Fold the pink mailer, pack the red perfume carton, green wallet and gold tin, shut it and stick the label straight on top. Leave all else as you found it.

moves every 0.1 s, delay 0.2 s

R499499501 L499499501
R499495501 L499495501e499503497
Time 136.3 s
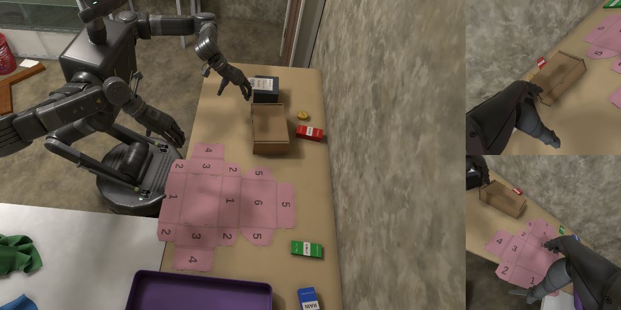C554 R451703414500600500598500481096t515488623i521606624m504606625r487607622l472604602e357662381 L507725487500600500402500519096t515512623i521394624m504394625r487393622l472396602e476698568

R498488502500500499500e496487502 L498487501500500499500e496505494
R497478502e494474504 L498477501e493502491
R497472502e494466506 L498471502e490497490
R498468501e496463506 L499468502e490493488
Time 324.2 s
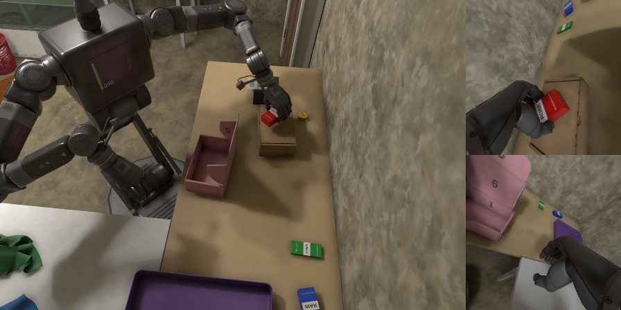C554 R434713372500600499593500464035t515522624i521572625m504572626r488573622l473574609e339686356 L546728466511599510434500575043t515483624i521425626m504425625r487425622l472428609e506677553

L500500499501499500500 B494463578
B494463577
L500499499 B495464575
B495467572
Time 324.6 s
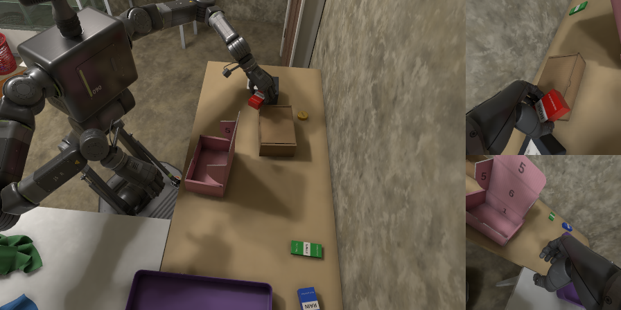C554 R443713374500600499599500485035t515522624i521572625m504572626r488573622l473574609e353686338 L532728490509599513419500559043t515483624i521425626m504425625r487425622l472428609e475677566

B495470564
B495475553
B497481541
B498487528
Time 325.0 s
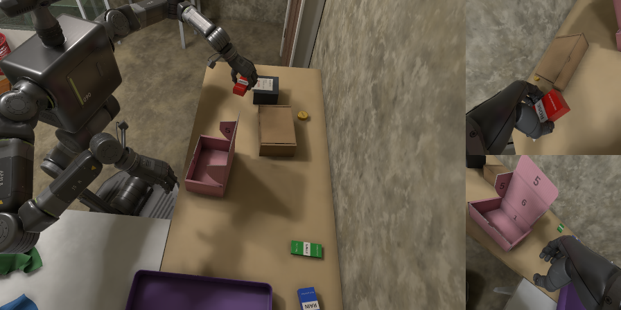C554 R451713377500600499600500504035t515522624i521572625m504572626r488573622l473574609e371686323 L515728508506599514409500541043t515483624i521425626m504425625r487425622l472428609e443677571

B499494514
hold
hold
hold
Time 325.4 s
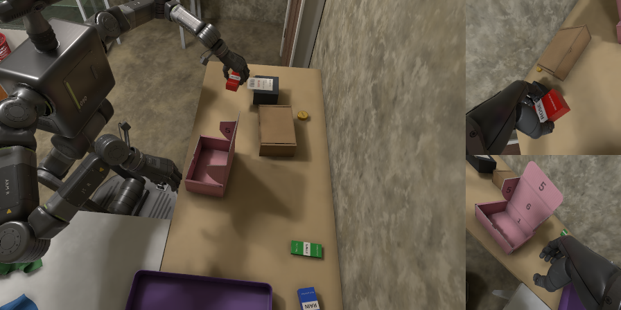C554 R453713378500600499599500511035t515522624i521572625m504572626r488573622l473574609e380686318 L509728513505599515406500535043t515483624i521425626m504425625r487425622l472428609e429677572

hold
hold
hold
Le501496500
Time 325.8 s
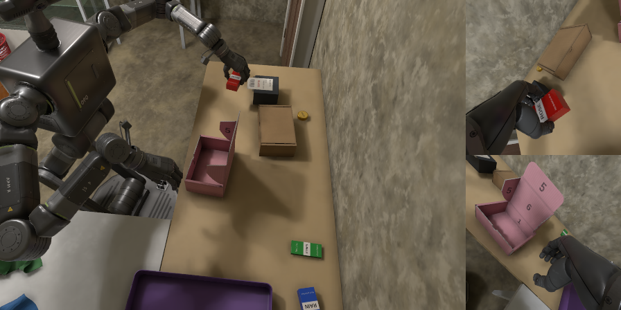C554 R454713379500600499599500511035t515522624i521572625m504572626r488573622l473574609e380686318 L509728514505599515406500535043t515483624i521425626m504425625r487425622l472428609e429677572

Le502490501
hold
Le502489501
Le502488501
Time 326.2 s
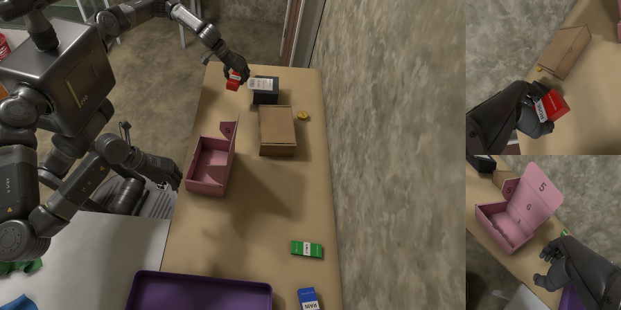C554 R454713379500600499599500511035t515522624i521572625m504572626r488573622l473574609e380686318 L509728514505599515406500535043t515483624i521425626m504425625r487425622l472428609e430676572

Le502487501
hold
Lt498488499i499507499r501502500l501500500e502491500
hold
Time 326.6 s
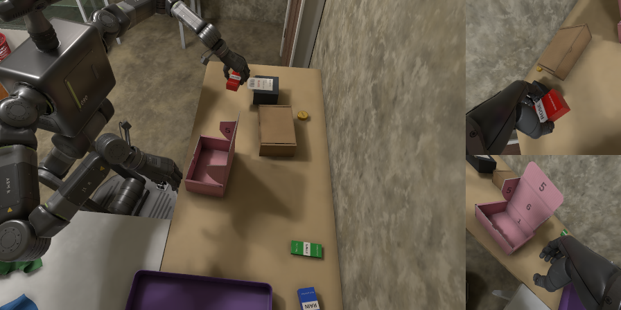C554 R454713379500600499599500511035t515522624i521572625m504572626r488573622l473574609e380686318 L509728514505599515406500535043t515483624i521425626m504425625r487425622l472428609e430671572

Le502491500
hold
hold
Lt501487498i500506499l500501500
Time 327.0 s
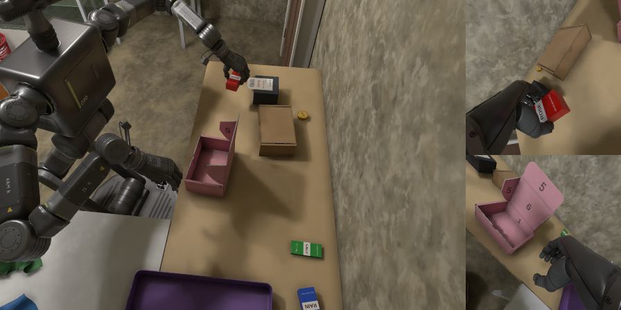C554 R454713379500600499599500511035t515522624i521572625m504572626r488573622l473574609e380686318 L509728514505599515406500535043t514484625i520425626m504425625r488425622l473428609e431669572

hold
hold
L485499477
L470500455
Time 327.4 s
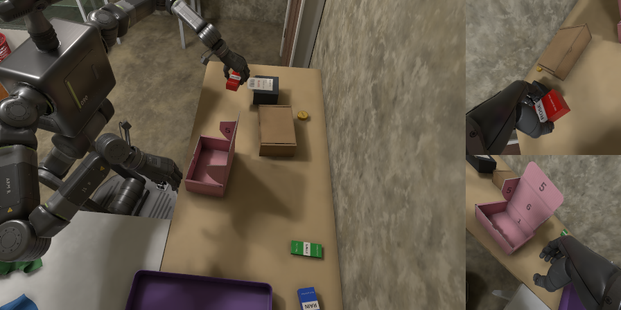C554 R454713379500600499599500511035t515522624i521572625m504572626r488573622l473574609e380686318 L509728514505599515406500535043t514484625i521425626m504425625r488425622l473428609e431668573

L460501440500499500500
L461501441
L462501441
L462501441
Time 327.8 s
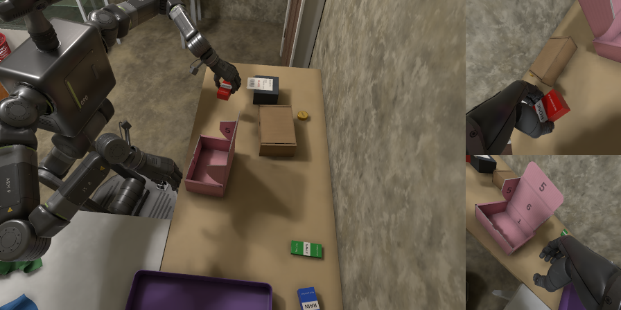C554 R454713379500600499599500511035t515522624i521572625m504572626r488573622l473574609e380686318 L498729498505599515406500534043t515484625i521425626m504425625r488425622l473428609e435671570

L462501443500499500500
L462501442e539525450
L466501442500498500500e539524441
L471501439500497500500e537524431
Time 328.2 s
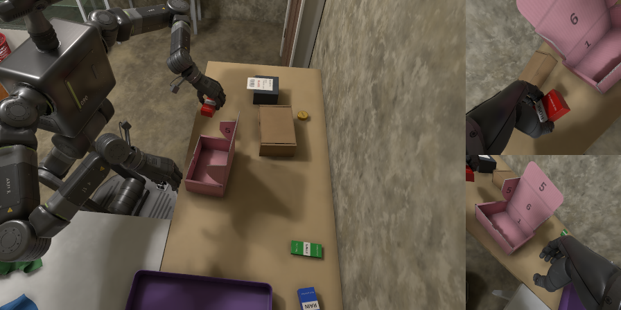C554 R454713379500600499599500511035t515522624i521572625m504572626r488573622l473574609e380686318 L483730475505599515406500533043t515484625i521425626m504425625r488425622l473428609e448680557

L482501437500495500500e532523423
L492501434500493501500e525519417
L499500432500492500500e518514418
L500500435500492500500e512504423
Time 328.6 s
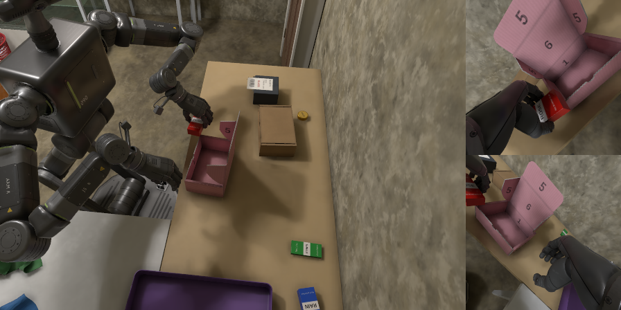C554 R454713379500600499599500511035t515522624i521572625m504572626r488573622l473574609e380686318 L473730453505599515404500529043t515484625i521425626m504425625r488425622l473428609e462689531

L499499457500495500500t501488498l499500500e507497450
hold
hold
hold
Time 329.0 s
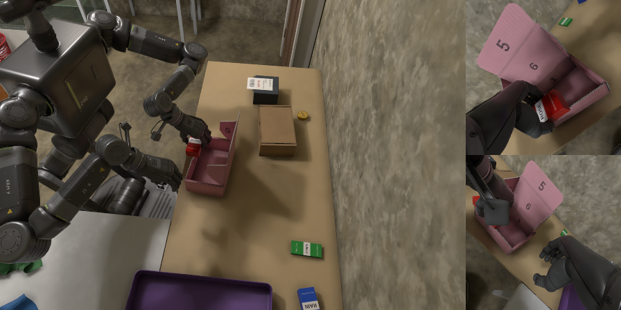C554 R454713378500600499599500511035t515522624i521572625m504572626r488573622l473574609e380686318 L473731429503599516402500519043t515483625i521425626m504425625r488425622l473428609e467692503

hold
hold
L516503497
L532507495
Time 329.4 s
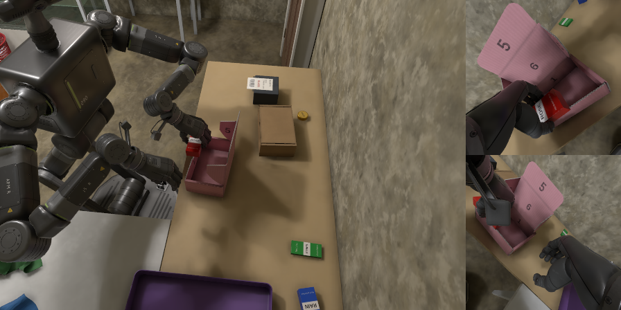C554 R454713379500600499599500511035t515522624i521572625m504572626r488573622l473574609e380686318 L473731429503599516402500519043t515483625i521425626m504425625r488425622l472428609e468692502

L537514496
L528522497
L516532499e496510501
L508539500e494513501
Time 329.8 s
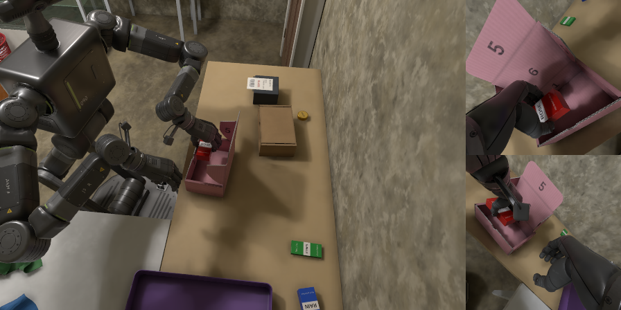C554 R454713378500600499599500511035t515522624i521572625m504572626r488573622l473574609e379686318 L482734427502599516402499519043t515483625i521425626m504425625r488425622l472428609e468692503

L503539501e493515500
L501534501e493514499
L500525501
L500517501
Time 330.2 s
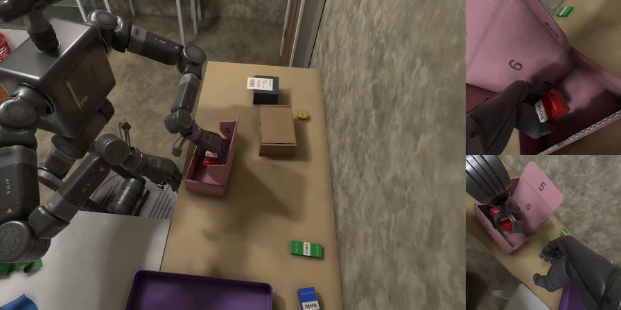C554 R454713378500600499599500511035t515522624i521572625m504572626r488573622l473574609e379686318 L487750427503599516402499519043t515483625i521425626m504425625r488425622l472428609e466696503

L499507501t499488498m500503500r499502499l501500500
hold
L499499501
hold
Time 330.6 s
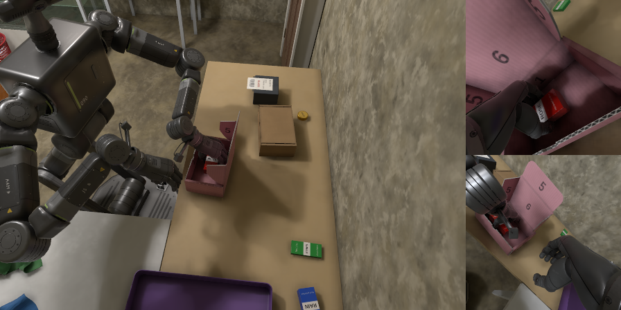C554 R454713378500600499599500511035t515522624i521572625m504572626r488573622l473574609e379686318 L487756427503599516402500519043t515483625i521425626m504425625r488425622l472428609e464700503

hold
hold
Lr501501500
L499498502
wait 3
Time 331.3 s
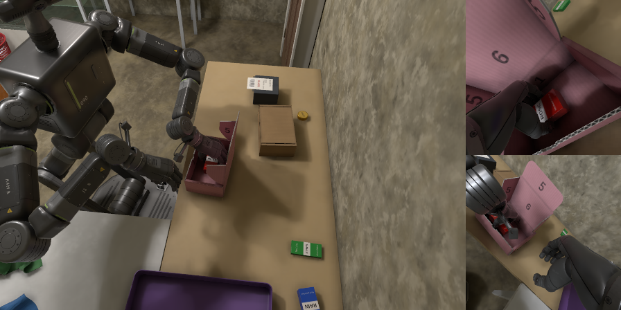C554 R454713378500600499599500511035t515522624i521572625m504572626r488573622l473574609e380686318 L487756427503599516402500519043t515483625i520425626m504425626r487425621l473428609e464700503

R507503480501511500500t500497500i500503500m500503500r500503500l500503500 Lt499491499i500505499r500501500
R514507459502522499500t500492500i500509500m500508500r500508500l500508500 Lt500497500i500502500m500501500
R519510445502529499500t500487500i500514500m500513500r500512500l500513500 L500499501t500501500i500499500m500499500r500499500l500499500
R519509445502529498500t500488500i500512500m500512500r500511500l500508500 Lt500501500m500498500l500498500
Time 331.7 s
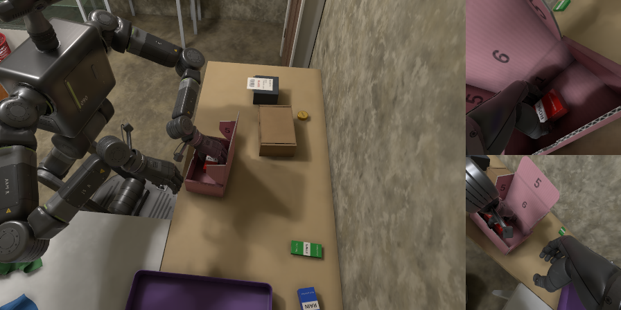C554 R456714374500600500600500502038t515520624i521573625m504574626r488574622l473576610e379686318 L487756427503599516402500519044t515484625i521425625m504425626r488424622l473428609e464700503

R519509447502529499500 Lt500501500i500498500m500498500r500497500l500497500
R518509447502529499500i500502500l500503499 L499496502t500502500i500497500m500497500r500497500l500497500
R517509447502529498500 L499485502t500505500i500494500m500494500r500494500l500493500
R514508448502528498500r500501500 L499471501t500507500i500492500m500492500r500492500l500488500
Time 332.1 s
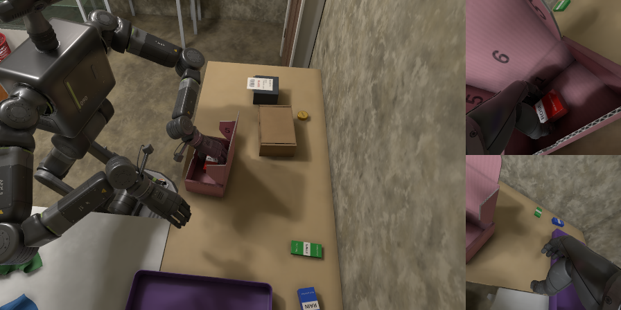C554 R463719352502600503593499463064t515507624i521587626m504587626r488586622l473586610e373686317 L487756427503599516402500519048t515486625i521423626m504422626r488422622l473426609e464700503

R508507448502528498500 L498455501t500505500e509481500
R502507450501528498500 L493448503l500494500e510478500
R493506452501529498500 L479455511l500498500e507484505
R486505453501529498500e491496497 L464467520l500499500e503493510
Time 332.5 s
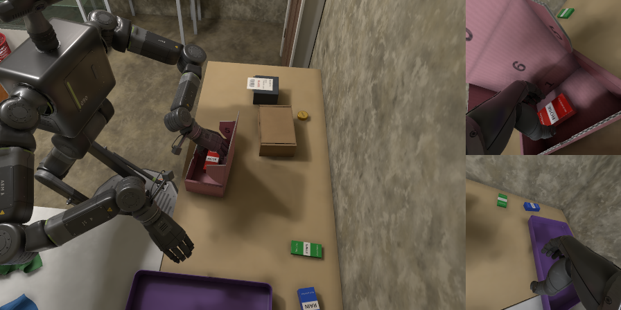C554 R468722330506600506572500431065t515507624i521587626m504587626r488587622l473590609e374687317 L487744427503599515402500519062t515492625i521415626m504415626r488415622l472414609e466696504

R476503454500529498500e484492495 L458479531499501500500e499498522
R469502456499528497500 L463484540497504501500t500499500
R464502458500528497500 L480489552495508502500
R463502458500528498500 L496492562493511503500
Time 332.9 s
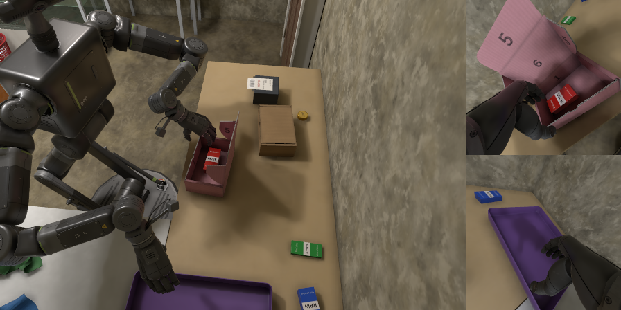C554 R461725311511599503539499408065t515507624i521587626m504587626r488587622l473590609e370686316 L474731435504599514402501520063t515492625i521415626m504414626r488414622l472412609e467692509

R462501458500529498500 L507493566492512504500
R462501458500529498500 L514492564492513503500e453468594
R460502456500529497500 L525491557494512502500e452464576
R460503456500528498500 L537490550497511501500e457467556
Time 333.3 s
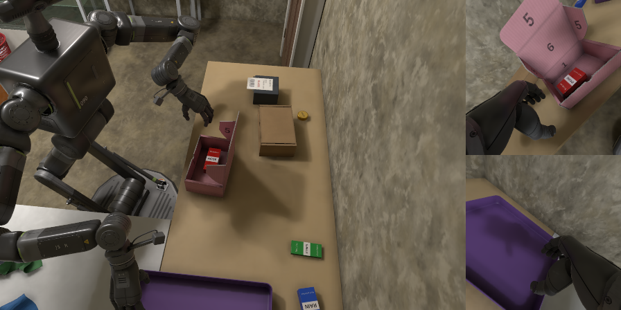C554 R447726294515599499501499400065t515507624i521587626m504587626r488587622l473590609e361682315 L473728458501600504406499534062t515492625i521415626m504414626r488414622l472412609e459687539

R462502456500528498500 L545490545499509501500e467474536
R466502460500527498500 L546491541500509500500
R477502473500518499500 L532494527
R491500490 L513497511
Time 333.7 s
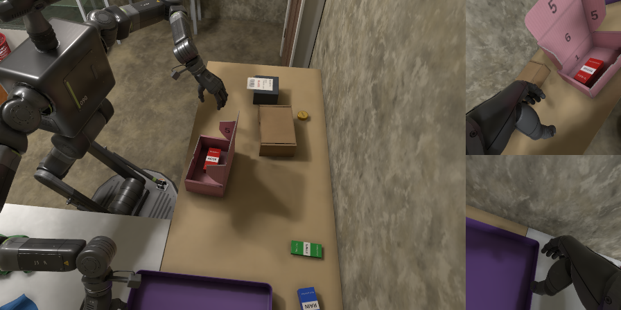C554 R431727276517598493463500407065t515507624i521587626m504587626r488587622l473590609e354678314 L487725478500600501412499548062t515492625i521415626m504414626r488414622l472412609e443675564

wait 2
R500499501500500500500
hold
L500501500
L500502500
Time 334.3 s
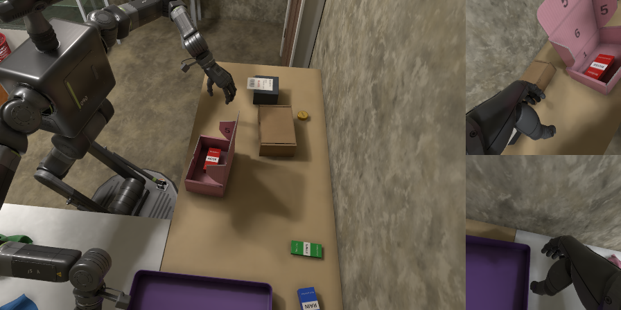C554 R427728272517598491453500412065t515507624i521587626m504587626r488587622l473590609e353677314 L493723482500600501414500551062t515492625i521414626m504414626r488414622l472412609e439672567

L500501500
hold
hold
B501500503
B503500511
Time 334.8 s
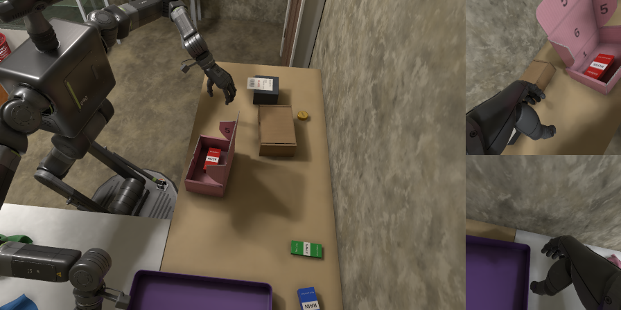C554 R427728272517598491453500412065t515507624i521587626m504587626r488587622l473590609e353677314 L493724482500600501414500551062t515492625i521414626m504414626r488414622l472412609e440672567

B507500524
B511500537
B515500550
B517501560
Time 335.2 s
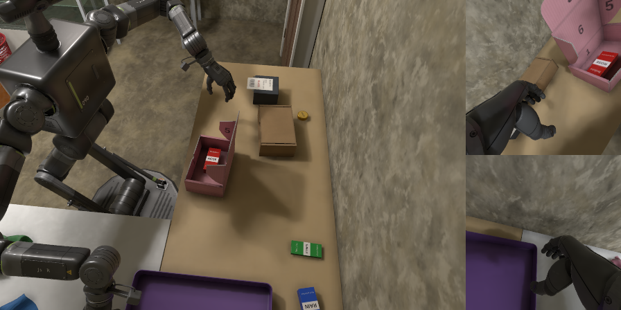C554 R433727273517598492456500410065t515507624i521587626m504587626r488587622l473590609e358677313 L493724485500600501412500548062t515492625i521414626m504414626r488414622l472412609e437672568

B520501568
B521501573
B522501578
B522501579
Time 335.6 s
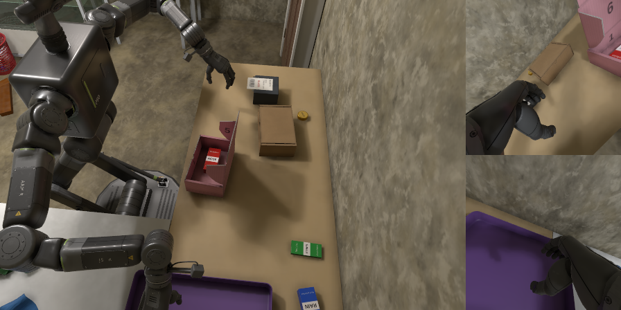C554 R473728286518598495474500404065t515507624i521587626m504587626r488587622l473590609e388677311 L492724506500600501405500531062t515492625i521414626m504414626r488414622l472412609e423672576

B523501580
B522501577
B520501571
B518501564
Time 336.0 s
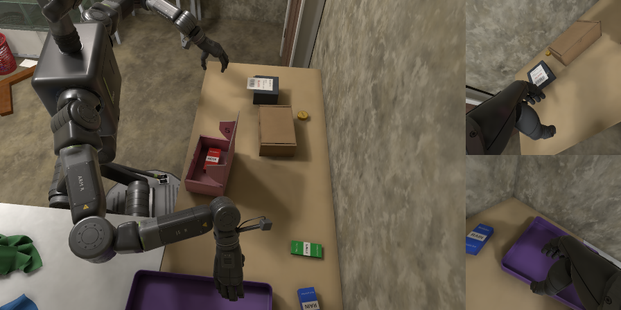C554 R517728312519598499496500400065t515507624i521587626m504587626r488587622l473590609e428677316 L485724530500600501400500508062t515492625i521414626m504414626r488414622l472412609e402672582

B516501555
B513500545
B509500533
B506500520
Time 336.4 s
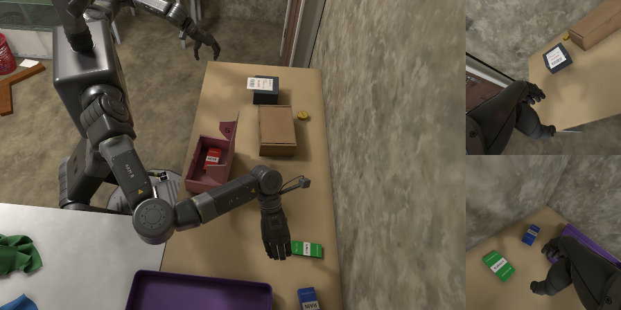C554 R546728338518598503514500401065t515507624i521587626m504587626r488587622l473590609e459677328 L476724548500600501400500490062t515492625i521414626m504414626r488414622l472412609e384672584

R498498500
hold
hold
hold
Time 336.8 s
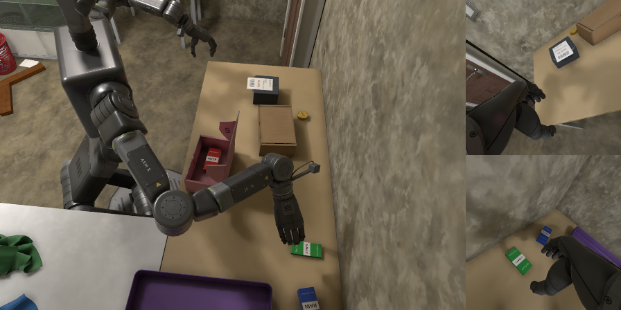C554 R554728347518598503519500402065t515507624i521587626m504587626r488587622l473590609e470677333 L473724552500600500401500485062t515492625i521414626m504414626r488414622l472412609e377672584

hold
hold
R519511494500511500500
R537524487500522500500
R541539487500525500500
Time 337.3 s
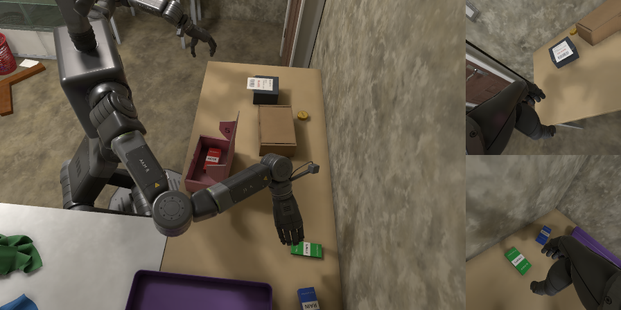C554 R553727347518598504519500402065t515507624i521587626m504587626r488587622l473590609e470677333 L472724552500600501401500485062t515492625i521414626m504414626r488414622l472412609e378672584

R534542490499520500500
R519530494499512499500
R507511498499505499500
hold
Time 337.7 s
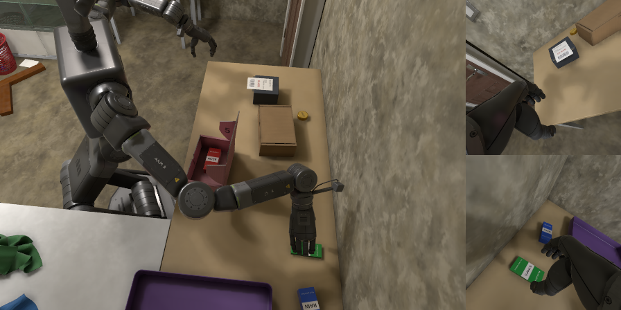C554 R567741341518598499490501400065t515507624i521587626m504587626r488587622l473590609e483690350 L473724552500600501401500485062t515492625i521414626m504414626r488414622l472412609e378672584

R498498500
hold
hold
hold
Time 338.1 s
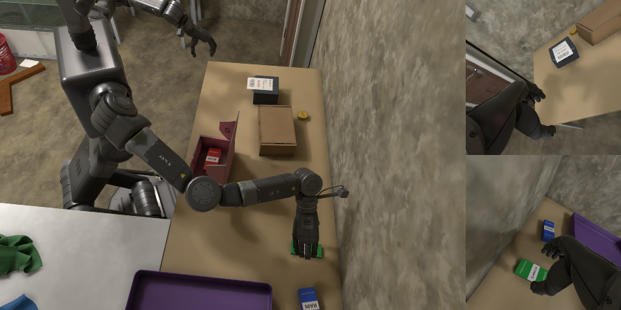C554 R569743340519598497486500401065t515507624i521587626m504587626r488587622l473590609e486691354 L472724552500600501401500485062t515492625i521414626m504414626r488414622l472412609e378672584

R500499502
hold
hold
hold
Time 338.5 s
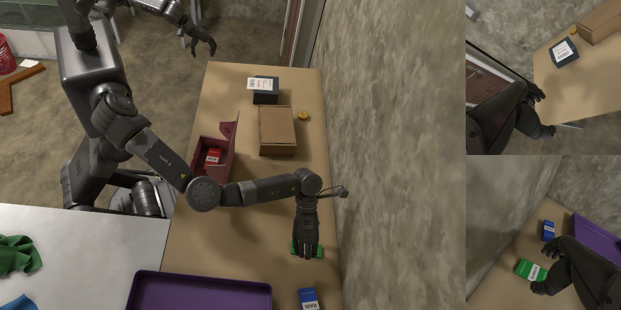C554 R569744341519598497486500401065t515507624i521587626m504587626r488587622l473590609e486691354 L473724552500600501401500485062t515492625i521414626m504414626r488414622l472412609e378672584

R499516500
R498532500500501500500
R498538501
R499529501
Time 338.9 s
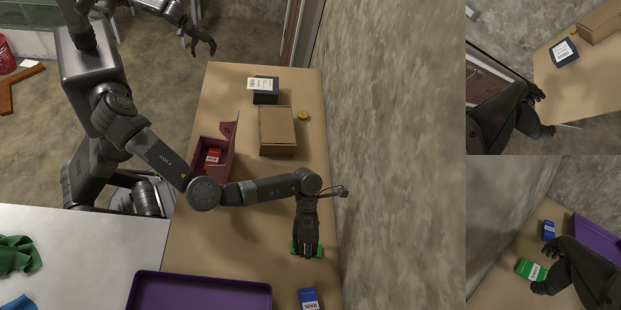C554 R569745341519598497486500401065t515507624i521587626m504587626r488587622l473590609e486692354 L473724552500600501401500485062t515492625i521414626m504414626r488414622l472412609e378672584

R500516500
hold
hold
hold
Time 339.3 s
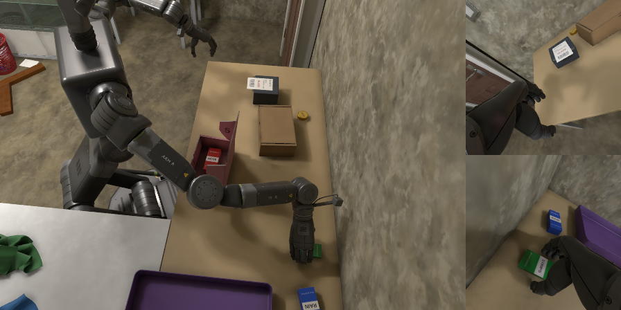C554 R569757341519598497485500401065t515507624i521587626m504587626r488587622l473590609e486696359 L473724552500600501401500485062t515492625i521414626m504414626r488414622l472412609e378672584

hold
Rt500506500i500495500m500494500r500495500l500493500
Rt500512500i500489500m500489500r500489500l500487500
Rt500512500i500489500m500488500r500488500l500487500
Rt500511500i500488500m500488500r500488500l500489500
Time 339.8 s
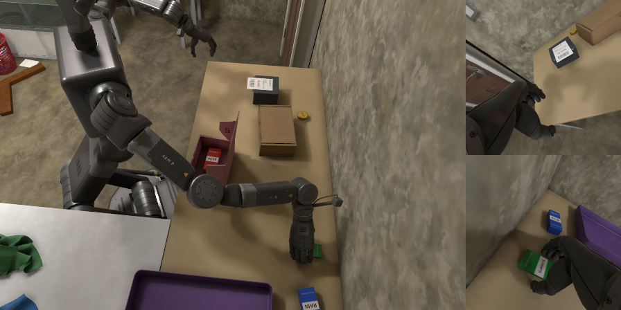C554 R569758341519598497485499401063t515508624i521586626m504586625r488586622l473588609e486696359 L473724552500600501401500485062t515492625i521414626m504414626r488414622l472412609e378672584

Rt500508500i500494500m500495500r500495500l500494500
Rt500499500i500499500m499500500r500499500
Rt500505499i500498499m500500499r500499499
Rt500509498i500496499m500499499
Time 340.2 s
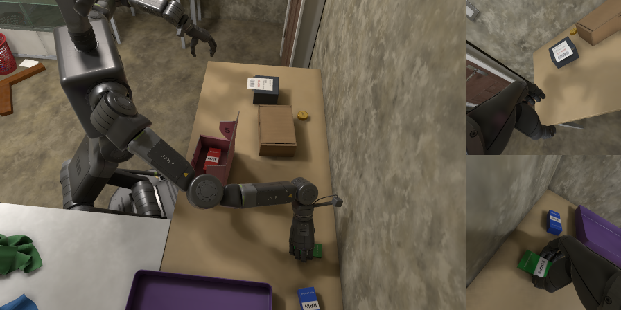C554 R569758341519598497485499401041t516517625i521574626m504574626r488573622l473572609e486696359 L473724552500600501401500485062t515492625i521414626m504414626r488414622l472412609e378672584

Rt500512498i500495499
Rm500498500r500499500
R499495500t500511498i500492499m500496500l500498500
R499487500
R499475500e499489489
R499463500e498483486
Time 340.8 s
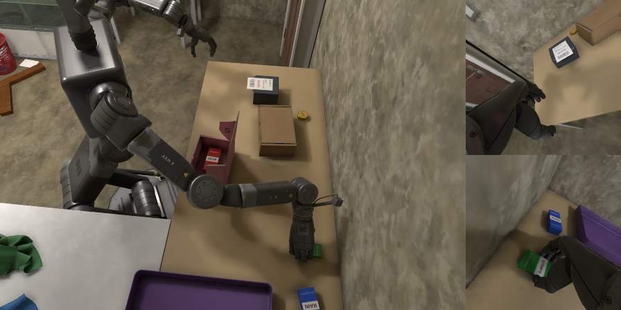C554 R569757341519598497485500401040t516519624i521574626m504574625r487574622l473571609e486696359 L473724552500600501401500485062t515492625i521414626m504414626r488414622l472412609e378672584

R493456502500495500500e490482476
R481454506500488500500
R469456509500481500500
R461456512500476500500
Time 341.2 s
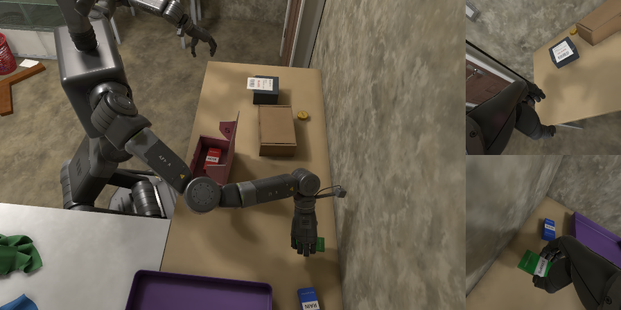C554 R568745341519598497487500401040t516518624i521573626m504574625r487574622l473570609e485691353 L473724552500600501401500485062t515492625i521414626m504414626r488414622l472412609e378672584

R464464511501478501500
R478479508501487501500
R493493504
hold
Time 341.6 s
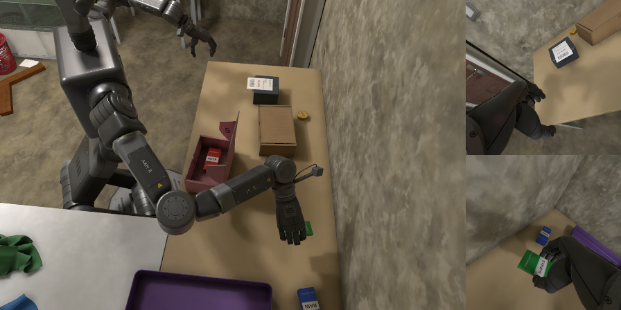C554 R555729345519598502515499401040t515518624i521573626m504574625r487574622l473570609e471680335 L472724552500600501401500486062t515492625i521414626m504414626r488414622l472412609e378672584

hold
hold
hold
B500500498
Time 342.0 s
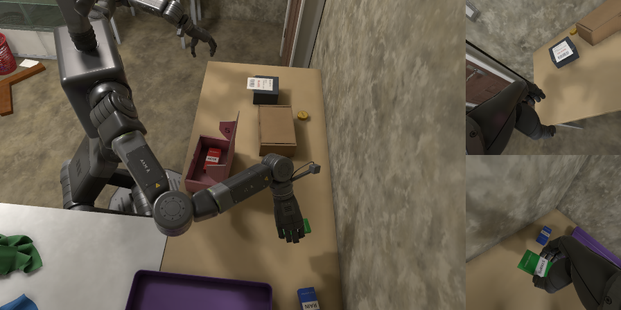C554 R554727346518598504519500402040t515518624i521573626m504574625r487574622l473570609e470678333 L473724552500600501401500485062t515492625i521414626m504414626r488414622l472412609e378672584

B500502491
B500505481
B499508470
B499510460
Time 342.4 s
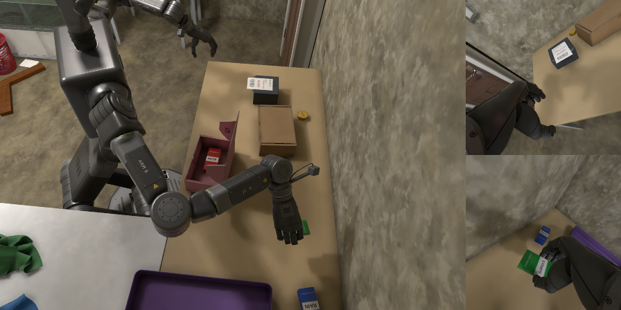C554 R553727345519598504518500402040t515518624i521573626m504574625r487574622l473570609e469678333 L473724551500600501401500486062t515492625i521414626m504414626r488414622l472412609e379672584

B499512450
B500514441
B499516434
B499517428
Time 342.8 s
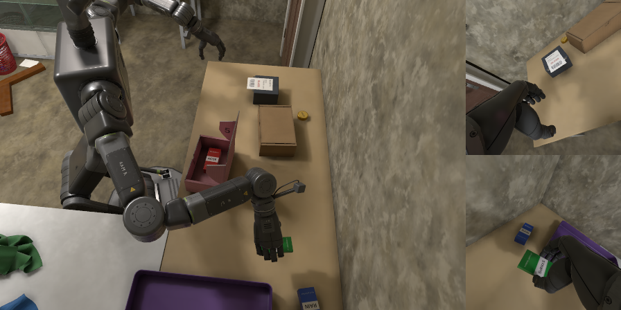C554 R536727330519598501505500400040t515518624i521573626m504574625r487574622l473570609e454678330 L484724545500600501400500499062t515492625i521414626m504414626r488414622l472412609e392672589

B499518422
B500519419
B500520417
B500521416
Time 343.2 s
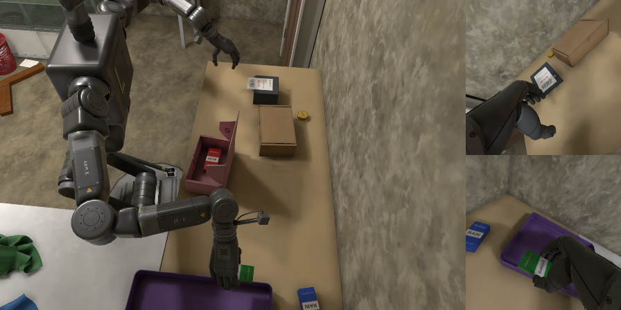C554 R505727311519598497484500401040t515518624i521573626m504574625r487574622l473570609e426678327 L499724532500600501402500520062t515492625i521414626m504414626r488414622l472412609e418672594

B500520418
B499520419
B499518423
B499517429
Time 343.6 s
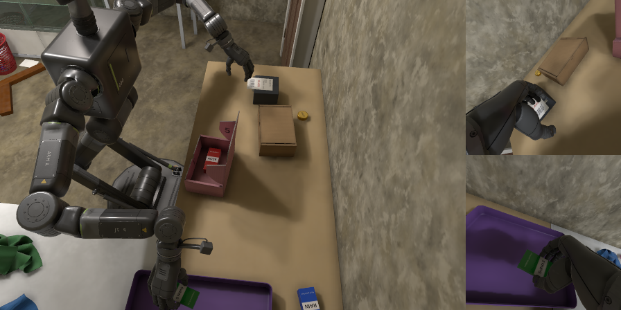C554 R466727297518598493461500408040t515518624i521573626m504574625r487574622l473570609e393678332 L513724513500600501410500543062t515492625i521414626m504414626r488414622l472412609e449672593

B500515435
B500514443
B500512452
B499509462
